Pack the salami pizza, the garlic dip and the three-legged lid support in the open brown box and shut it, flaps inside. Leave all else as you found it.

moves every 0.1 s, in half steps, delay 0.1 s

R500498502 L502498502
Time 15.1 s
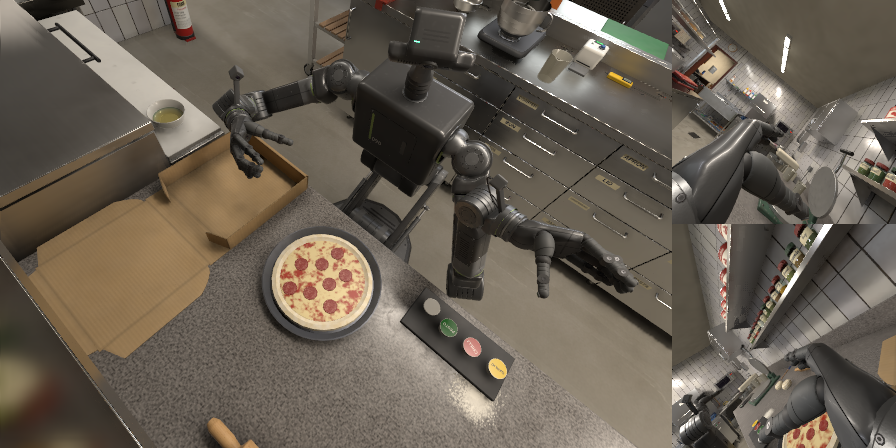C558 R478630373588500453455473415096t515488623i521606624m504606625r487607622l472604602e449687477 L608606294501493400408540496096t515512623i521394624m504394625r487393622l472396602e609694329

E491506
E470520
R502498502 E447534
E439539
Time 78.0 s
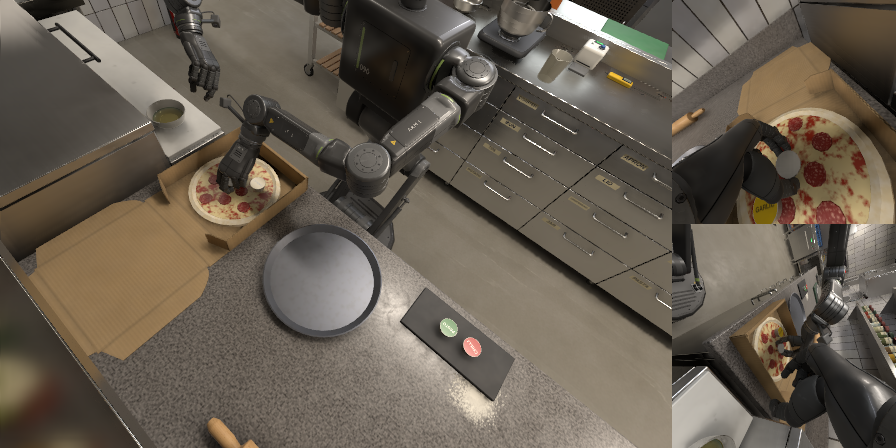C558 R419651442469585458581500441021t515522624i515572625m506543575r490540566l479539560e444608543 L447681390492600505552500585038t515482625i524428625m506430625r490460562l478461557e530629364

Lt500503500i500497500m500497500
Lt500505500i500494500m500493500r500500501l500500501
Lt500509500i500489500m500488500r500500502l500500502
Lt500509500i500490500m500488500
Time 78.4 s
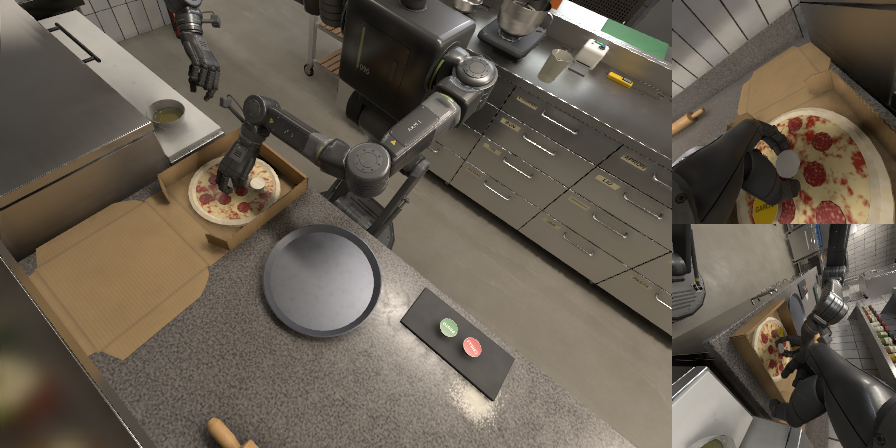C558 R419651442469585458581500441021t515522624i515572625m506543575r490540566l479539560e444608543 L447681390492600505552500585047t515485625i524423625m506424625r490460563l478461557e530629364

Li500493500r500500502
Lr500500502
Ll501500501
hold
L502492499
L504482500t500499500
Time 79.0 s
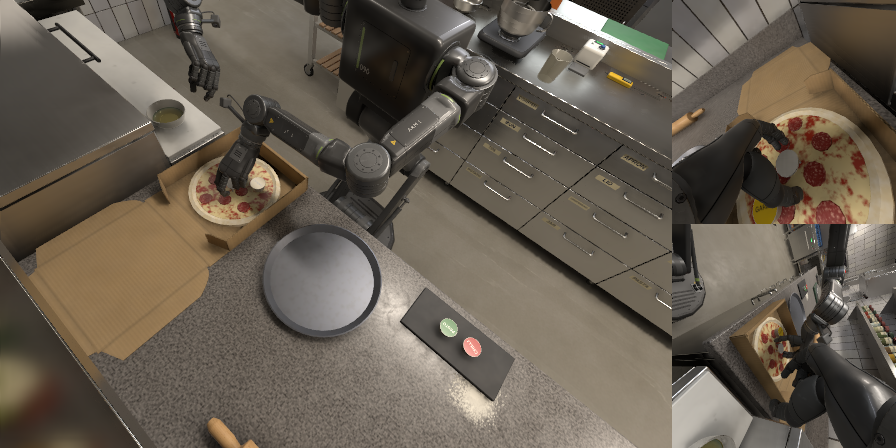C558 R419651442469585458581500441021t515522624i515572625m506543575r490540566l479539560e444608543 L447681390492600505552500585064t515493625i524414625m506414625r490460566l479461560e530629364

L504470500e499478494
L505462497e499476494
L513454490e504478488
L521448480503500501500e514478477
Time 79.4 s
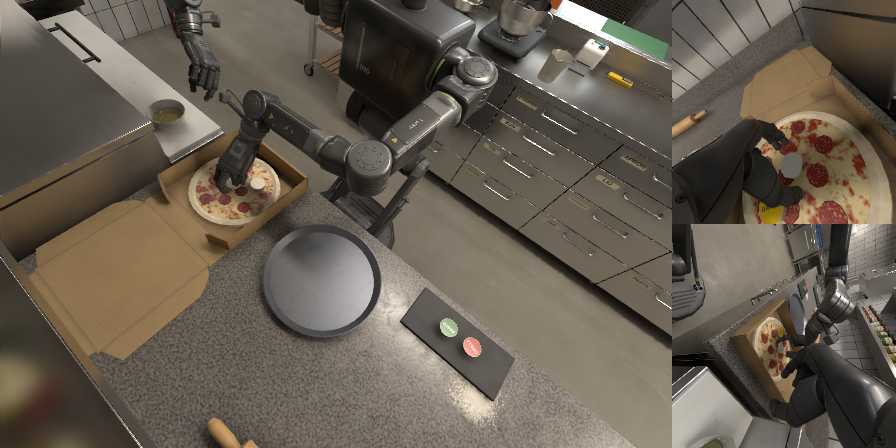C558 R419650442469585458581500441021t515522624i515572625m506543575r490540566l479539560e444608543 L447675389492600505552500585064t515493625i524414625m506414625r490460566l479461560e530625362

L531442458507496503500e532474460
R507498496 L536442439511490507500
R518498475500504500500 L532456422516482511500
R533498450500508500500 L525474413521476515500
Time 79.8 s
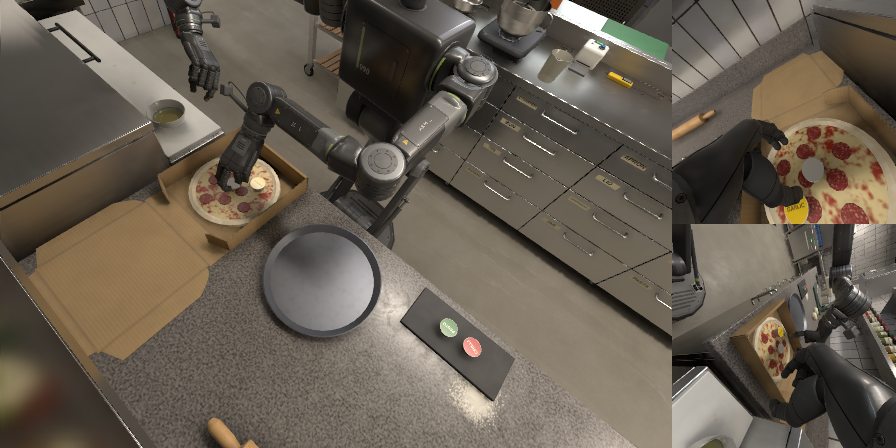C558 R420651441469585458581500441021t515522624i515572625m506543575r490540566l479539560e443608543 L452665381488599509548497587064t515493625i524414625m506414625r490460566l479461560e539622353

R550498423500510500500 L519488411524472516500
R559500408502512499500 L516490411525472518500
R566500400502514499500e461502428 L516490411525472518500e554510470
R566500400500516500500 L516492411525472518500
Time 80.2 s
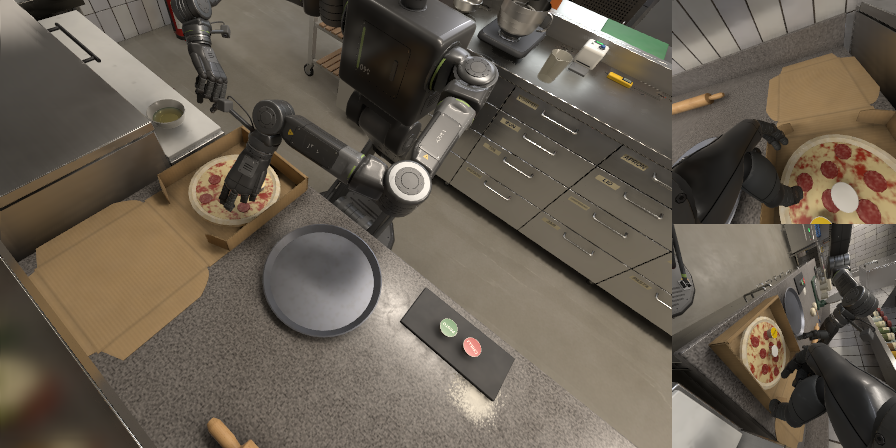C558 R429651426467586461576500435021t515522624i515572625m506543575r490540566l479539560e437610532 L455662364475594522533487594064t515493625i524414625m506414625r490460566l479461560e550625346

R567498399500516500500 L516490411525472518500
R567500399499514498500 L517492412525472518500
R567500399499514498500 L518492414525472518500
R566500400499516498500 L517492412525472518500
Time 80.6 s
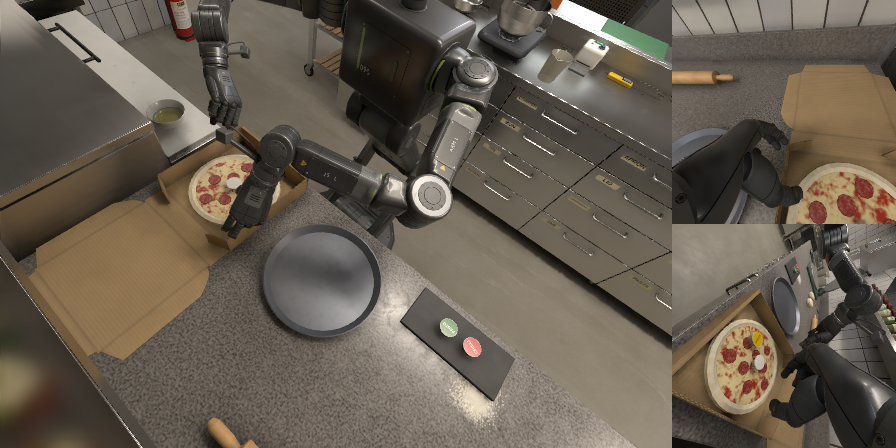C558 R441652406464586465569500428021t515522624i515572625m506543575r490540566l479539560e430611513 L457660347459586531517474595064t515493625i524414625m506414625r490460566l479461560e559627343

R566500400500516500500e487500377 L517492415525472518500
R565500398500514500500e495500375 L516492414525472518500
R565500398500514500500e505500369 L517492415525472518500
R566502400501516497500e512502373 L518492414525472518500
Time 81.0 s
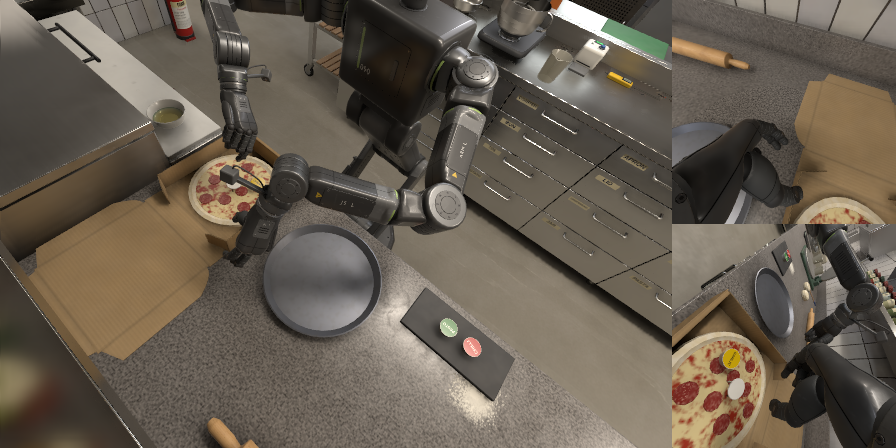C558 R451652389461587469563500422021t515522624i515572625m506543575r490540566l479539560e428611495 L459659333445576535505461592064t515493625i524414625m506414625r490460566l479461560e564629341

R566500400499516498500e525504371 L517492415523472519500
R564500401500514500500 L517492415522472517500
R565500402500514500500 L516492418524472516500
R565500402500514500500 L514490419525472518500e503496498
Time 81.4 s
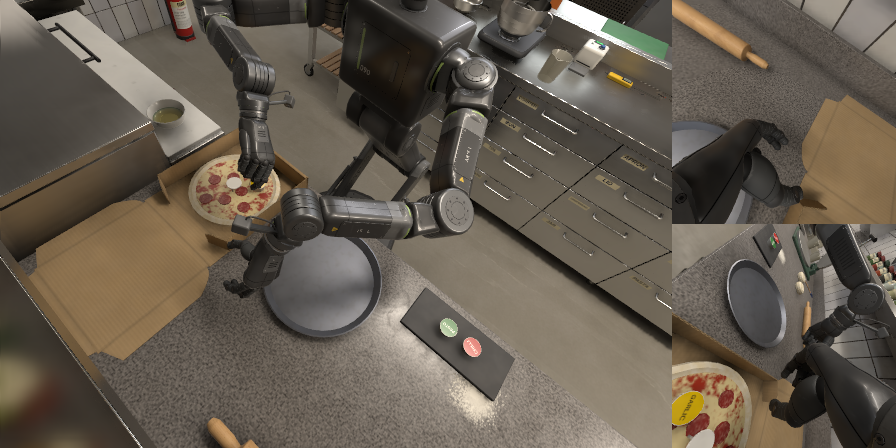C558 R464653369459587474555500416021t515522624i515572625m506543575r490540566l479539560e432611470 L461658315430563535494446584064t515493625i524414625m506414625r490460566l479461560e568630340

R564500401499514498500 L514492419525472518500e497494499
R562504402499514498500 L514496419523472519500e493494500
R557520412499514498500 L513512425522474517500
R547542427500512500500 L512534434520476514500
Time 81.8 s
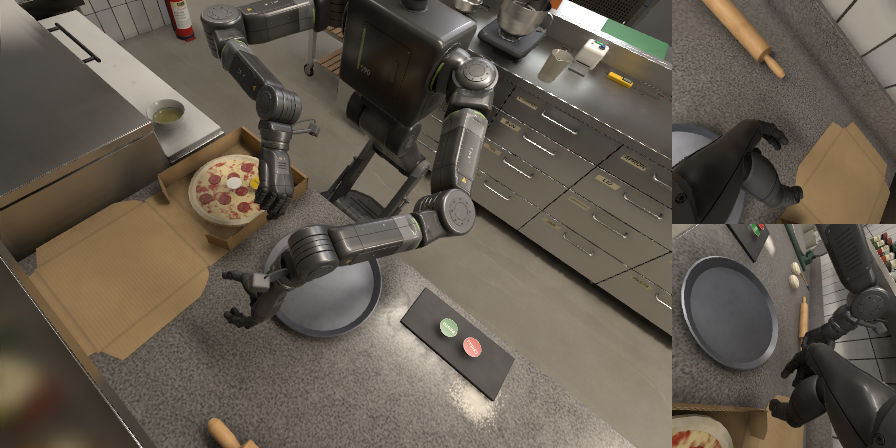C558 R476653349457588478546500411021t515522624i515572625m506543575r490540566l479539560e444612447 L463656299418548530486432572064t515493625i524414625m506414625r490460566l479461560e568630340

R528560457 L506554459512484509500
R510564485 L501560486
R499544503 L499542503
R497518507
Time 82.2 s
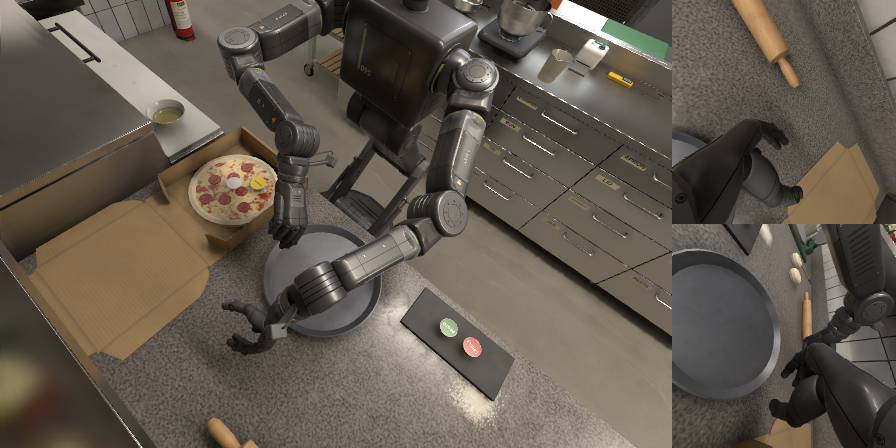C558 R483665339456588481541501409021t515522624i515572625m506543575r490540566l479539560e453619438 L465666289412540525484424563064t515493625i524414625m506414625r490460566l479461560e566634342

hold
hold
R501498502
hold
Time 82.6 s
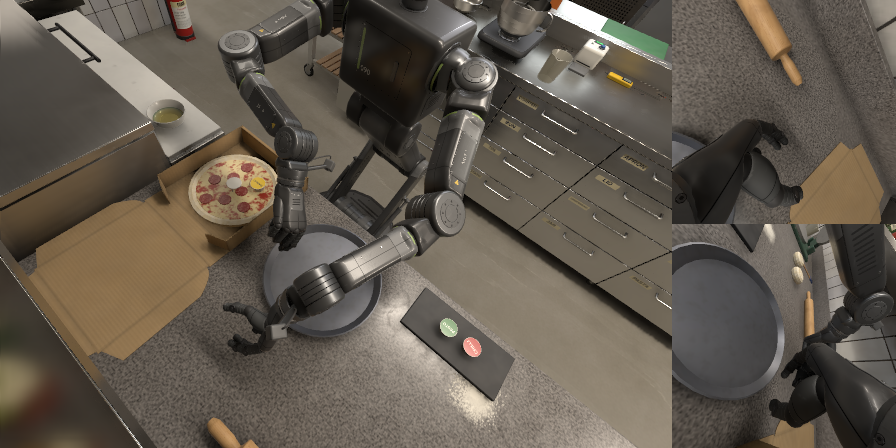C558 R483666339456588481541501409021t515522624i515572625m506543575r490540566l479539560e453619438 L465667289411540524484424563064t515493625i524414625m506414625r490460566l479461560e566634342

hold
R500496504 L497496507
R501494506
hold
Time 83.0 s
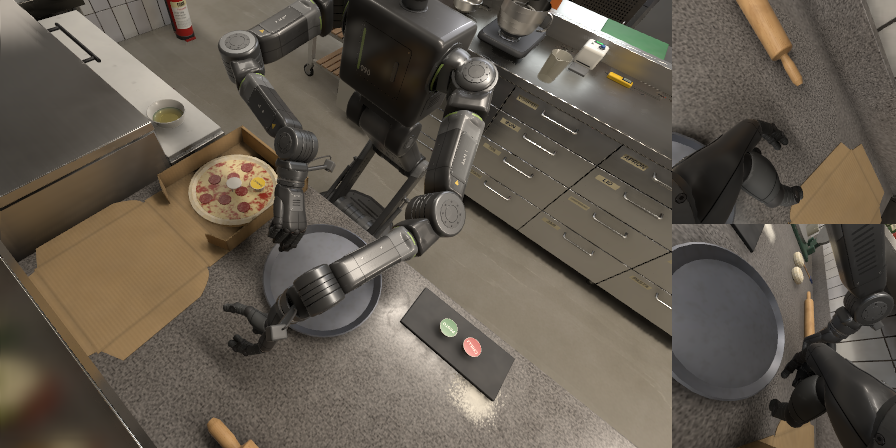C558 R483666339456588481541501409021t515522624i515572625m506543575r490540566l479539560e453619438 L464667289412540524484424563064t515493625i524414625m506414625r490460566l479461560e566634343

hold
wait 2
Lt500502500i499497501m500503499
Lt500507500i497491501m499517492
Lt500514500i494485500m499538471
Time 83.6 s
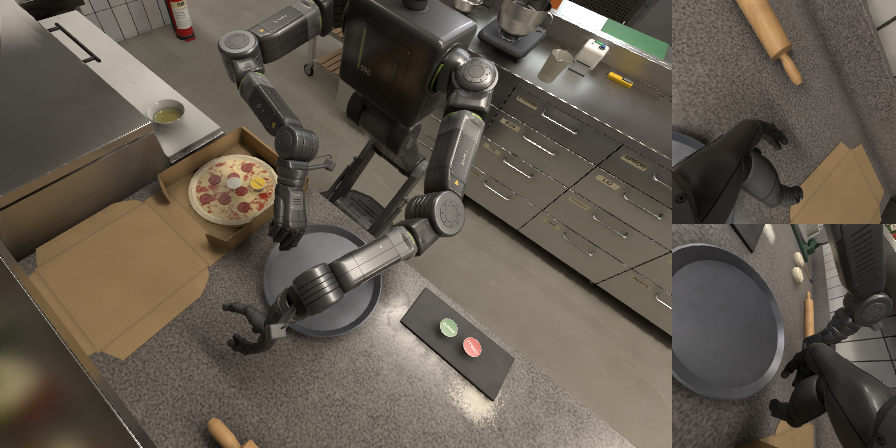C558 R483666339456588481541501409021t515522624i515572625m506543575r490540566l479539560e453619438 L464667289412540524484424563065t515494625i523412626m506416624r490460566l479461560e566634343

Lt500517499i494485498m500537457
Lt500512498i494490497m501522464
hold
Lm500502493
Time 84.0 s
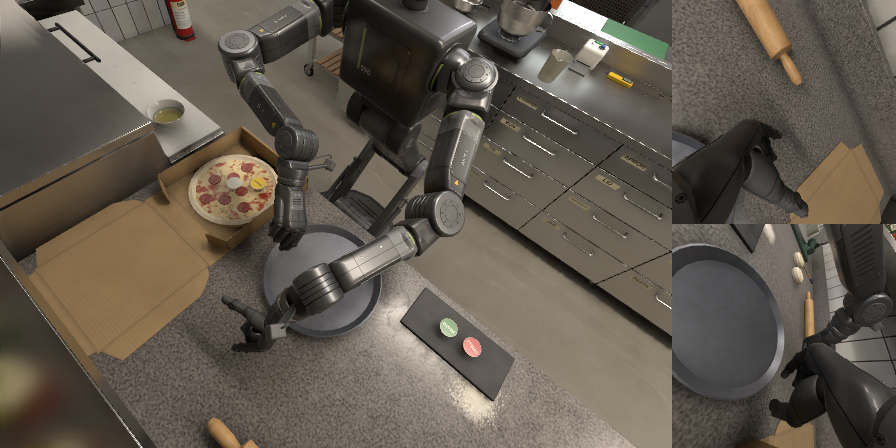C558 R483666339456588481541501409021t515522624i515572625m506543575r490540566l479539560e453619438 L464667289412540524484424563070t515511623i515397625m506456580r490460566l479461560e566634343

Lm500500494
hold
B500498500
B498488499
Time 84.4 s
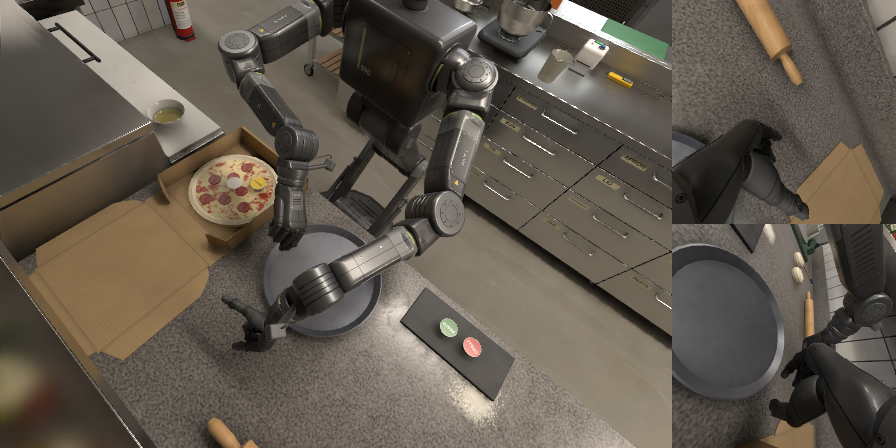C558 R483666339456588481541501409021t515522624i515572625m506543575r490540566l479539560e453619438 L464667289412540524484424563070t515512623i515398625m506456574r490460566l479461560e565634343

B495472498
B492459497
B491453496
R495496510 B491457496
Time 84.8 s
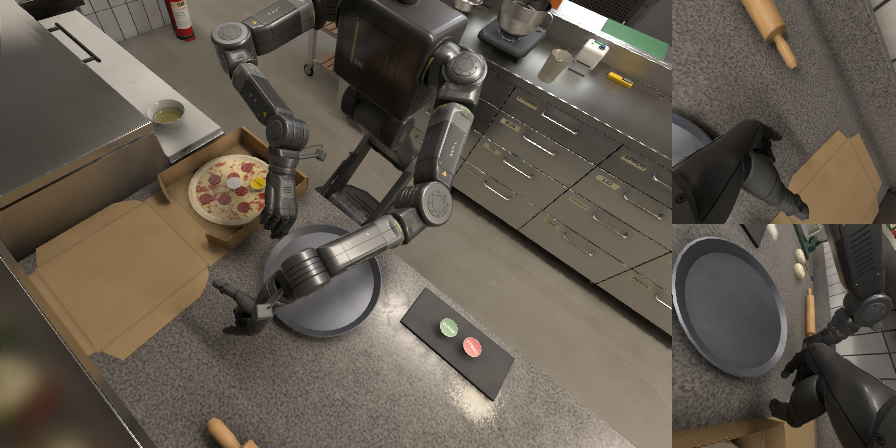C558 R475666350456588481541501409021t515522624i515572625m506543575r490540566l479539560e446619447 L456667300412540525484424563070t515512623i515398625m506456574r490460566l479461560e559634351

B494469498
B497486500
hold
hold
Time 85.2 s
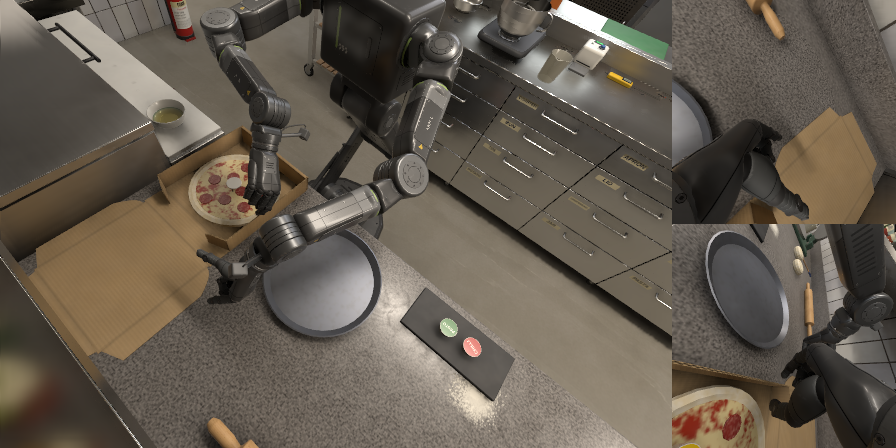C558 R467666362456588481540500408021t515522624i515572625m506543575r490540566l479539560e439619459 L448667312412540525484425564070t515512623i515398625m506456574r490460566l479461560e550634362

hold
hold
L492492514
hold
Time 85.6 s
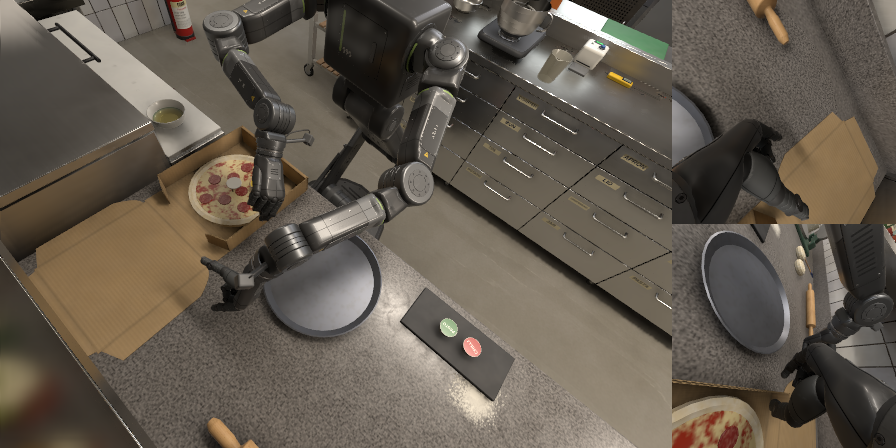C558 R468666360456588481540500408021t515522624i515572625m506543575r490540566l479539560e439619459 L449667310412540525484424564070t515512623i515398625m506456574r490460566l479461560e551634362

hold
hold
hold
hold
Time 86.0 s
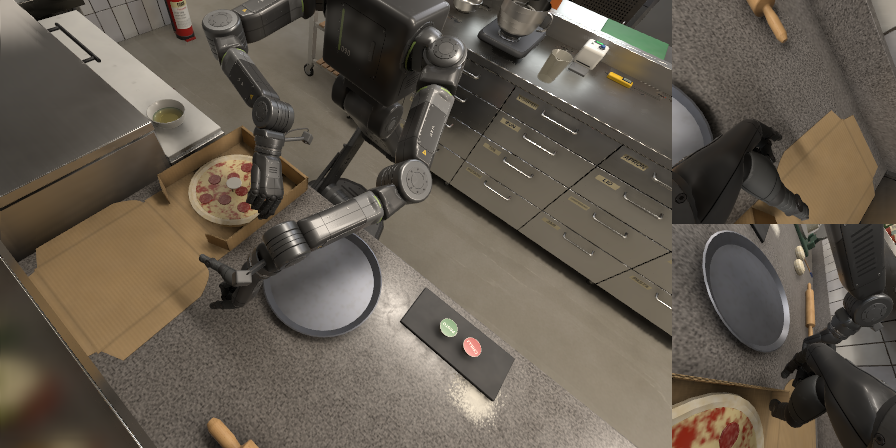C558 R468666360456588481540501409021t515522624i515572625m506543575r490540566l479539560e439619458 L449667310412540525484424564070t515512623i515398625m506456574r490460566l479461560e551634362

hold
hold
hold
hold
